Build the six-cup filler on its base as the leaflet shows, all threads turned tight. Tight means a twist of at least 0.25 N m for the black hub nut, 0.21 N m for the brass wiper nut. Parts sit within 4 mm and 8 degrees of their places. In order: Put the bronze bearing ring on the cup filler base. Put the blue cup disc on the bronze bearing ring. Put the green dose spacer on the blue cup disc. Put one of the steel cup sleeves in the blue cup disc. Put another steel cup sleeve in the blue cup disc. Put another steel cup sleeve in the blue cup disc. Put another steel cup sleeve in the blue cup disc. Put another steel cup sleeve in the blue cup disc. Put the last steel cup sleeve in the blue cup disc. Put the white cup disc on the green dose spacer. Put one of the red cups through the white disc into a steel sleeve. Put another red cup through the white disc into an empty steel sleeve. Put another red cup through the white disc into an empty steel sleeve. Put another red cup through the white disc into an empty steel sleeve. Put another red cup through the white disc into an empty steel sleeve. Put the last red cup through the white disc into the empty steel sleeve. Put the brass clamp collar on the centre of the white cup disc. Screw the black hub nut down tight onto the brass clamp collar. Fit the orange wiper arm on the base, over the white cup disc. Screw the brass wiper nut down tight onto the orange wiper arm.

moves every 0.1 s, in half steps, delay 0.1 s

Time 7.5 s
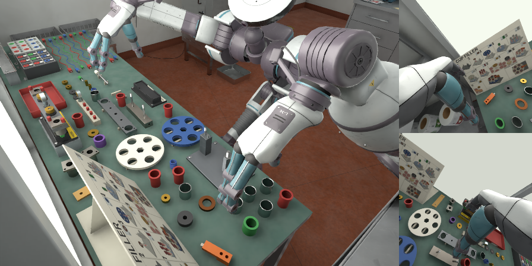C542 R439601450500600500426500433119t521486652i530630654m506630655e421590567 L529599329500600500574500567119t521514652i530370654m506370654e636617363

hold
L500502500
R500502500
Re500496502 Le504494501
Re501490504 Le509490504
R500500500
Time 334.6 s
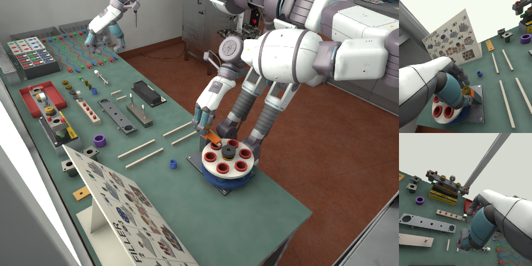C542 R415616492500600500408500460026t524526634i525590636m509554593e422568617 L511644421496600497540504592031t521468653i534416655m509416655e617562385

L497502505499396494500e349472510
L498500502499396494500e360436524
L498498500499402494500e387426528
L498498502499438494500e431450521
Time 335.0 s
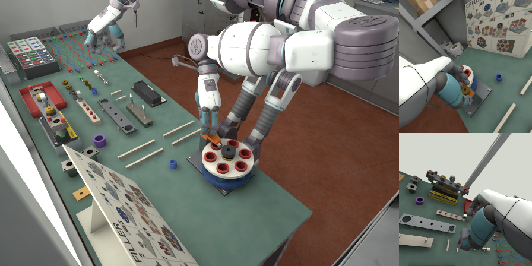C542 R415616492500600500408500460026t524526634i525590636m509554593e422567617 L510645421500600496464504593031t521468653i534416655m509416655e587556386

hold
L504498499501496496500
hold
L500500500500500500500
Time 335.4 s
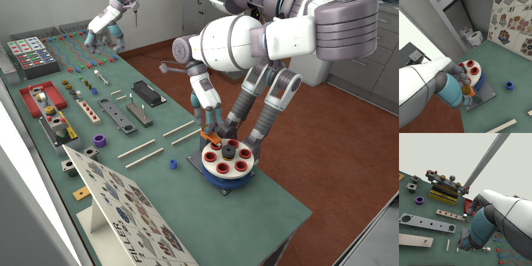C542 R415616492500600500408500460026t524526634i525590636m509554593e422568617 L510644421503600496440505580031t521468653i534416655m509416655e579550389

hold
Lt500498500i499502500m500502500
L500500500500504500500t500494500i499505500m500505500
L502500500500506500500i500505500m500505500
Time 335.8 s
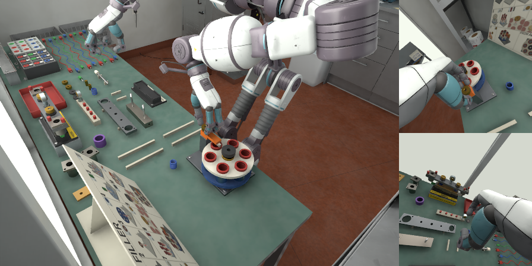C542 R415616492500600500408500460026t524526634i525590636m509554593e422568617 L510644421503600496440505580031t521468653i534417655m509416655e579550389

L502500500500510500500t500495500i500505500m500505500
L500500500500516500500t500498500i500501500m500505500
L500500500500526500500t500499500i500501500m500501500
L500500500500542500500t500495499i500503499m500502499e524486499
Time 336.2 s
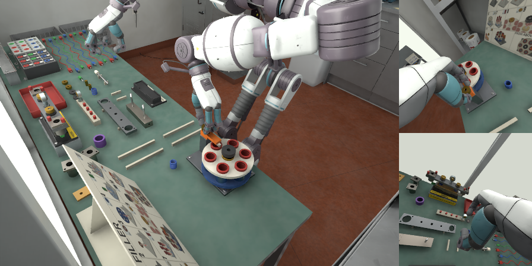C542 R415616492500600500408500460026t524526634i525590636m509554593e422568617 L511644421503600496446505584022t521463654i534421655m509422655e580550388

L500500500500568500500t501491497i499505498m500503498
L502500500500592500500t501490497e582484493
L504500499500602502500t500490497i499504499m499505498
L504498499500604502500t500489497i500504499e643506492
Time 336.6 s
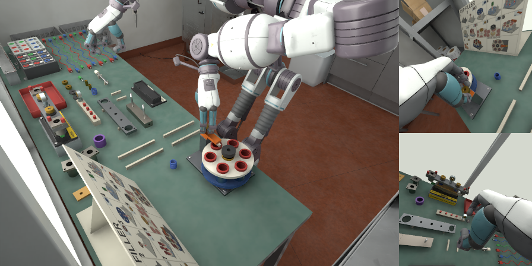C542 R415617492500600500408500460026t524526634i525590636m509554593e422568617 L510645421502600495492505600019t522462653i533422654m509422654e590547387

L504498499500604502500i500505499m500505498e656514502
L503498497501600504500
L503498497503592503500i499505499e657536516
L502498498503586503500
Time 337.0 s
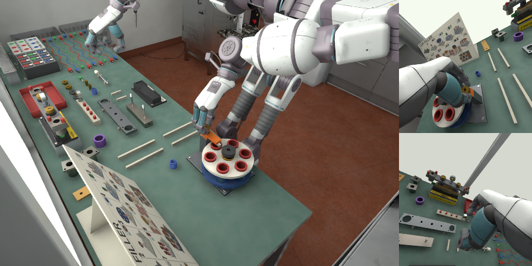C542 R415617492500600500408500460026t524526634i525590636m509554593e422568617 L511645421498600495563505577018t522461653i534423654m509422654e621550387

L502500498503578503500e597520522
L502500498502568502500
L500500498502560502500
L500500498504556501500
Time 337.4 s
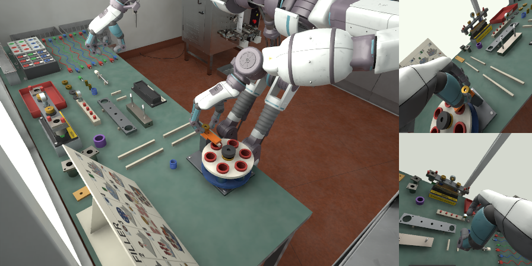C542 R415617492500600500408500460026t524526634i525590636m509554593e422567617 L511645421496600497596505529018t522461653i534422655m509422654e641553391

L499498496504552501500
L499500496502548502500e497490503
L498500498500544500500e500506498
L498500498500544500500e497524495
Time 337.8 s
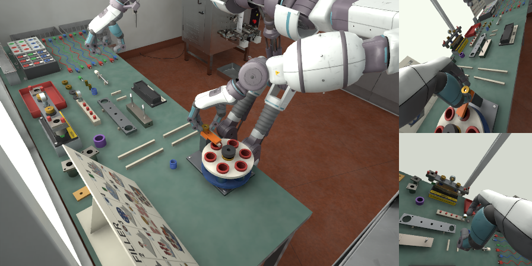C542 R415616492500600500408500460026t524526634i525590636m509554593e422567617 L511645420495600500599505490018t522461653i534423655m509422654e644551392

L497500497500546500500e492536491
L497500497500550500500e485538489
L500500498502554500500e477536487
L498500498502558498500
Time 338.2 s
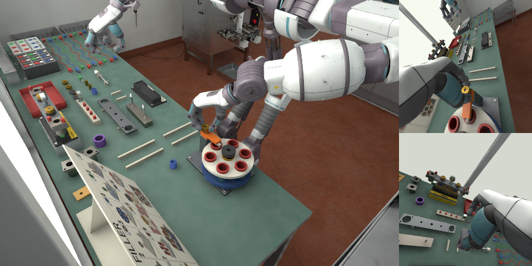C542 R415616492500600500408500460026t524526634i525590636m509554593e422567617 L511645420495600501590505456018t522462653i534423655m509423654e642558391

L498500498500564498500
L498500498500574500500
L496500499502584498500e408500479
L496500501502596498500
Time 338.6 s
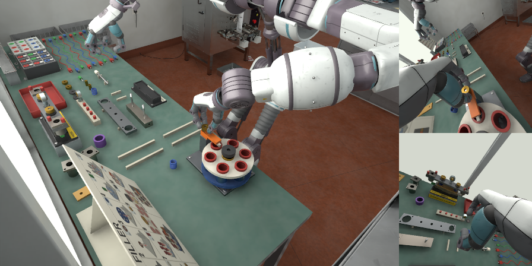C542 R415616492500600500408500460026t524526634i525590636m509554593e422567617 L511645420496600503559505420019t522461653i534422655m509422654e633562388

L496500501500604498500e380490485
L496500501499606496500
L497500503497606497500e369486497
L497502505497606497500
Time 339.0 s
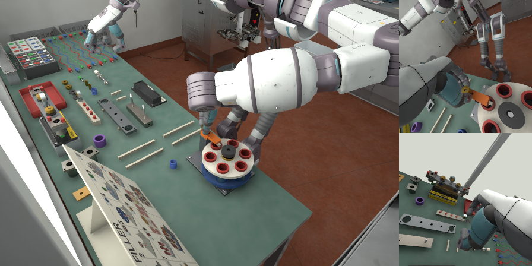C542 R415616492500600500408500460026t524526634i525590636m509554593e422567617 L510644420499600506490505401019t522461653i534422655m509422654e609560384

L497500505497606497500e391484509
L497500505497606497500e395468516
L499500504497608497500t498489497e408470518
L499500504495608497500e424476518
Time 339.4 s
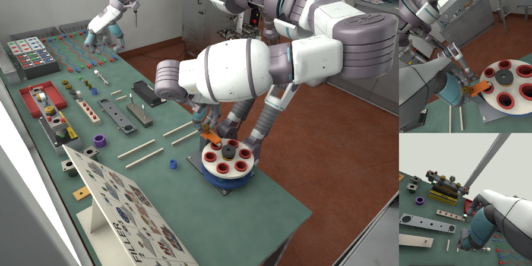C542 R415616492500600500408500460026t524526634i525590636m509554593e422567617 L510645420502600504423504437018t522461653i534422655m509423654e587556386

L499500504495602497500
L501498504497566497500
L502500502498526498500
hold
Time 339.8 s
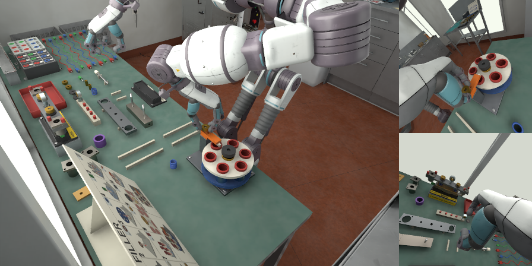C542 R415617492500600500408500460026t524526634i525590636m509554593e422567617 L510645420505600501400505499018t522461653i534422655m509422654e576553389

L500500502
L500500502498500498500t499492498i499505499m500504499
L500500502498498498500t500497499i500502499m500501499
L500500500500494500500t500501500i500499500m500499500e500496500
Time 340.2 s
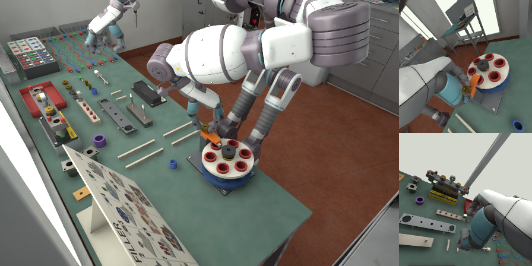C542 R415616492500600500408500460026t524526634i525590636m509554593e422567617 L510645420505600500400505501018t521461653i534422655m509422654e576553389

L502500500500490500500e502498500
L502500500500484498500t500501500i500499500m500499500e502500500
L500498498500474500500i500499500
L500502500500462500500t500502500i500497500m500497500
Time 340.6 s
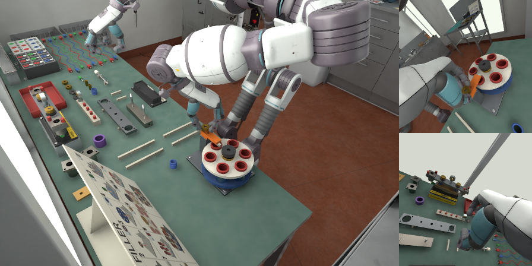C542 R415616492500600500408500460026t524526634i525590636m509554593e422567617 L510644420505600501400505494022t521463653i534421655m509421654e576553389

L502502498500436500500t500504500i500496500m500496500e527510492
L501500496500410500500t500504500m500497500
L501498496500398500500e572516485
L503500497500394502500t500501500e585516486
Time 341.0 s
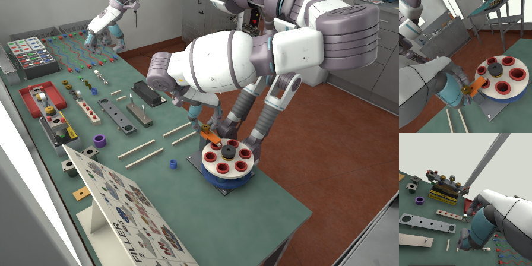C542 R415617492500600500408500460026t524526634i525590636m509554593e422567617 L510645420505600502414505450029t521467653i534417655m509417654e582555387

L503498497500394502500m500499500e602512489
L503498497502394502500i499500500e611512493
L503498497502394502500
L504500499502394502500e630510505
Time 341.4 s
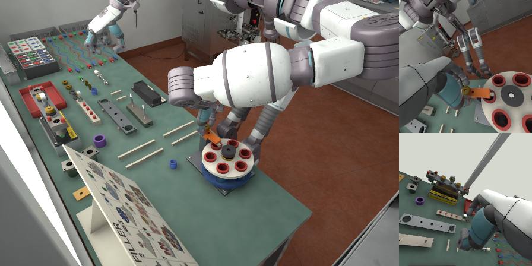C542 R415616492500600500408500460026t524526634i525590636m509554593e422567617 L510645420502600504475504403031t521468653i534416655m509416654e602557385

L504498499501394504500
L504498501501396504500e625504518
L504502501501410504500
L500498502499424504500
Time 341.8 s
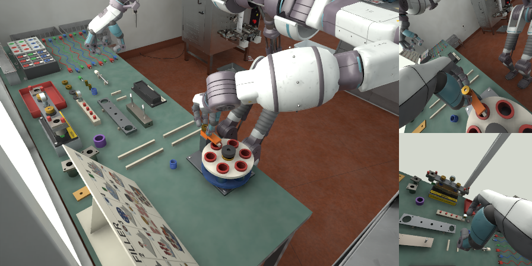C542 R415617492500600500408500460026t524526634i525590636m509554593e422567617 L511645420499600504551504414031t521468653i533416655m509416654e627559387

Re500496500 L500498502498430502500e565496519
L502500502500438502500
L500498502501446504500
L501500504498448502500e533514509
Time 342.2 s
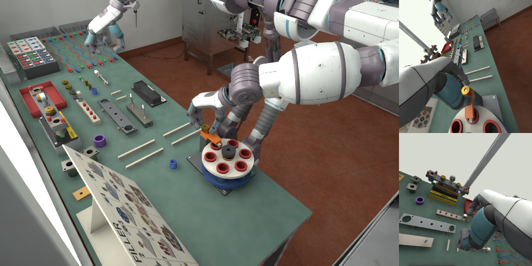C542 R415616492500600500408500460026t524526634i525590636m509554593e422567617 L511645420497600503587504452031t521468653i533416655m509416654e641558390

L501500504498450502500e532526507
L502500502498448502500e528536504
Re500500500 L500498502498446500500e517538504
L500498502498446500500
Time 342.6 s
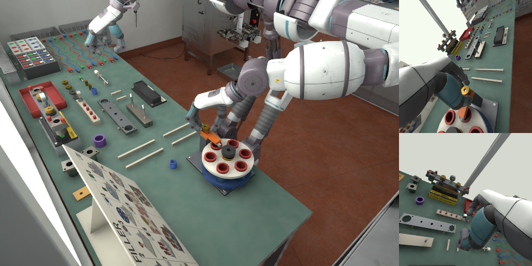C542 R415617492500600500408500460026t524526634i525590636m509554593e422568617 L511645420496600501599505489031t521468653i533416655m509416654e647563392

L500500502498444500500
L498502502498438500500
L496498501498432500500
L498500500498428500500e432494480
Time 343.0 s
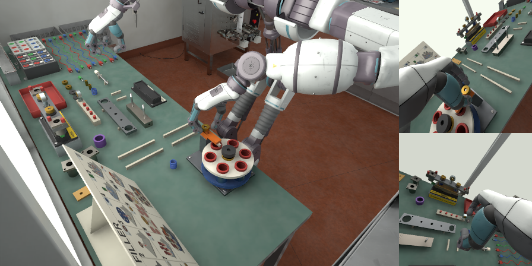C542 R415616492500600500408500460026t524526634i525590636m509554593e422567617 L511645421496600499595504532031t521468653i533416655m509416654e645567391

Re500504502 L498500502498418500500e402484472
L497500505498410498500
L497504503497402497500e343488474
L494498501497398497500e335484484
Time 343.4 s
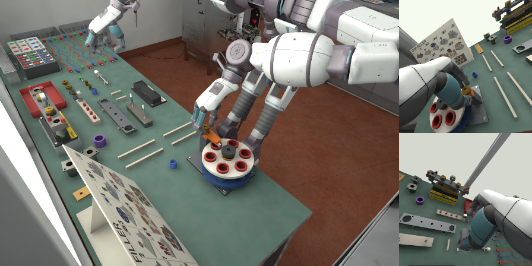C542 R415617492500600500408500460026t524526634i525590636m509554593e422568617 L511645421496600497560504580031t521468653i533416655m509416654e626565386

L498500502499396496500
L499500504499394494500e355500502
L498500502499394494500e362458515
L497500503499398494500e377416526
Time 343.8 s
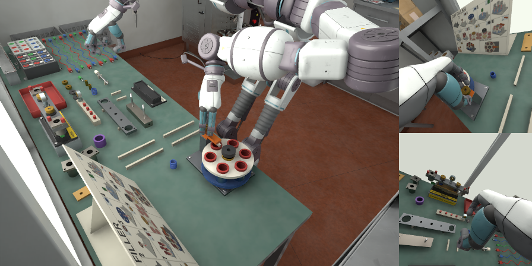C542 R415617492500600500408500460026t524526634i525590636m509554593e422568617 L511645421499600496486503599031t521468653i533416655m509416654e596564384

L498496500497430495500e419430523
L498494500499472494500
hold
hold
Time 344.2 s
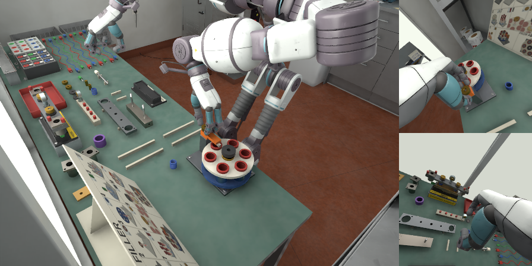C542 R414617492500600500408500460026t524526634i525590636m509554593e422568617 L510645421503600496440505580031t521468653i533416655m509416654e580553388

L502500500500500500500
hold
L498500502500502500500t500498500i500503500m500502500
L500500500500504500500t500496500i500506500m500505500
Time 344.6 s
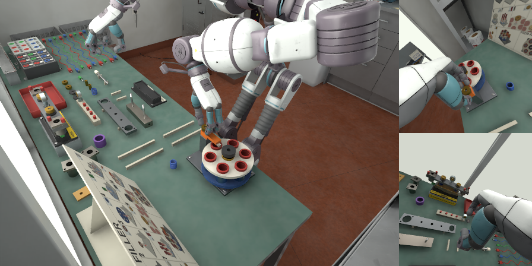C542 R415616492500600500408500460026t524526634i525590636m509554593e422568617 L511645421503600496439505579031t521468653i533416655m509416654e580552388

L502500500500508500500t500496500
L502500500500512500500t500496500i500506500m500505500
L500500500500518500500t500497500i500501499m500505500
L500500500500530500500t500501500m500505500e513488501
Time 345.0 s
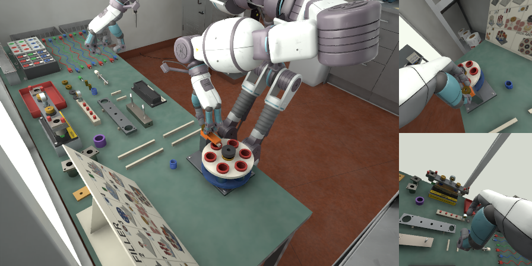C542 R415616492500600500408500460026t524526634i525590636m509554593e422568617 L511645421503600496444505583022t521464653i534421655m509421654e580552388

L500500502500548500500t500499500i500503499m499500500
L500500500500576500500t501494499i500506499m500501499e558486496
L502500500500596502500t501490498i499508499m500503498
L504500499500604502500t501489497i499508498m500505498e627496491
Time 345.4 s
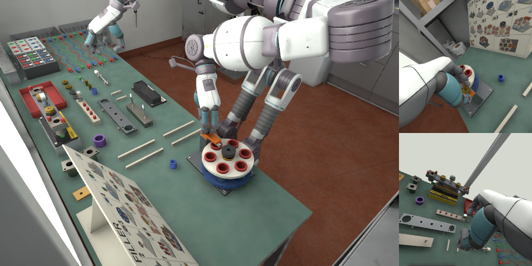C542 R415617492500600500408500460026t524526634i525590636m509554593e422568617 L510645420502600495478505597021t521463653i534422655m509422655e588550387

L504500499500604502500
L502498500500602502500i499506498e662518502
L504498499501598504500
L503498497501592504500e642530523
